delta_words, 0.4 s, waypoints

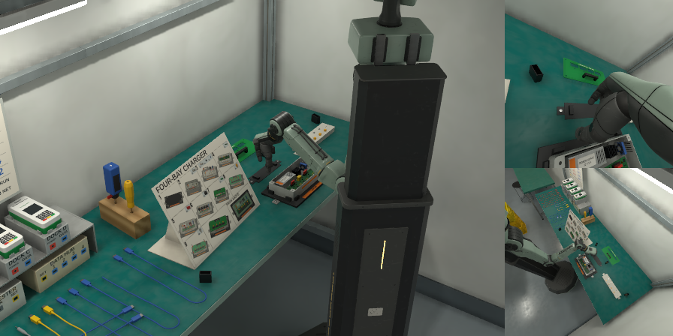R 49 1345 2190, 2 100 2, -37 -1 93, 40, tips 19 15 149, 19 95 150, 8 52 89, -13 49 80. Base. Camera 1428, 0 53 85, 100 0 0

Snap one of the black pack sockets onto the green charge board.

R left 92 near 6 tipnear 1 ccw 34 close 7t500507500i501493499m500500500r500500499 B500500500
